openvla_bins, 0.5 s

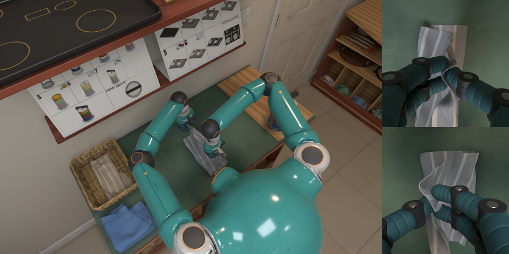R 106 116 1110, 15 46 88, -76 62 -20, 0, tips 0 -16 143, 12 -6 143, -12 -6 144. L -11 -2 1207, 16 46 87, 75 -63 19, 0, tips 0 8 144, 12 -5 147, -12 -4 145. Base. Camera 1148, -3 -56 -83

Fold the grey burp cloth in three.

144 129 154 131 130 127 0 128 128 128 128 128 128 128 128 128 147 126 152 131 130 127 0 128 128 128 128 128 128 128 128 128 128 128 128
